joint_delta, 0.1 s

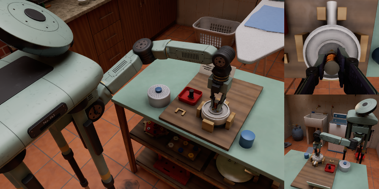R joints 9 108 85 82 73 98 -90, 576 -443 949, 0 0 -100, -4 -100 0, 21. Torso joints 605. Camera -187 -663 1696, 58 49 -66, 57 -81 -10

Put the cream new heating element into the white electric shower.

R500492507505506492499488
